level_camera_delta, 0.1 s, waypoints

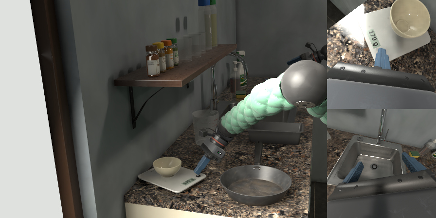R 658 404 2075, -84 42 34, 18 -39 90, 110. L 87 623 1339, -62 77 -13, -21 0 98, 0. Camera 665, -2 27 96, 100 7 0

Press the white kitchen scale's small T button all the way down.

R499500500500500500500 L499500500500500500501
